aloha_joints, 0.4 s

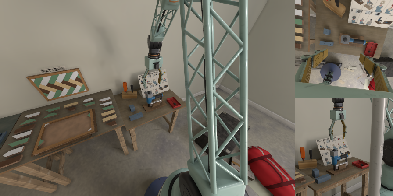R joints 7 30 103 0 46 -16, 768 -90 374, 2 0 -100, 15 -99 0, 137. Torso joints 150. Base. Head -18 41. Camera 60 184 867, 72 -23 -66, -30 -95 0
[0.124, 0.521, 1.798, 0.007, 0.806, -0.282, 0.78, 0.150, 0.000, 0.000, 0.000, -0.310, 0.719]

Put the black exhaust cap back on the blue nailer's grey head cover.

[0.131, 0.480, 1.824, 0.000, 0.837, -0.284, 1.00, 0.150, 0.000, 0.000, 0.000, -0.311, 0.719]
